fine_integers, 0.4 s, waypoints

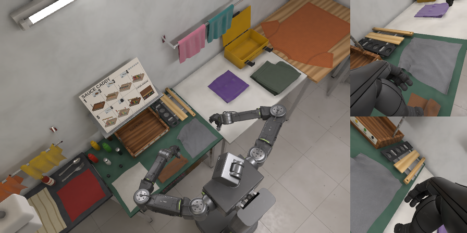R 456 -272 192, -4 0 -100, 100 8 -4, 39, tips 12 13 104, 18 65 105, 4 65 105, -11 65 102, -23 67 92. L 462 48 162, -36 -20 -91, -79 58 18, 40, tips 12 -13 105, 18 -66 106, 3 -65 105, -10 -66 103, -23 -67 92. Base. Camera -107 329 1821, 43 -23 -87, -63 -77 -10
45584,-27230,19183,-21149,-22886,397,3928,1207,1338,10399,1774,6521,10522,352,6532,10538,-1051,6541,10246,-2324,6704,9211,46222,4833,16171,12720,-24019,173,3968,1249,-1310,10468,1775,-6568,10563,321,-6507,10549,-1032,-6564,10258,-2308,-6735,9212,0,0,0

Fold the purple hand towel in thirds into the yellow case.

45583,-27220,19199,-21154,-22886,405,3945,1218,1317,10400,1770,6500,10518,356,6501,10530,-1048,6545,10243,-2320,6720,9210,49135,19804,19509,20904,-22313,-678,3973,1255,-1299,10468,1773,-6492,10561,321,-6506,10546,-1030,-6478,10253,-2335,-6702,9208,-11,-14,-2
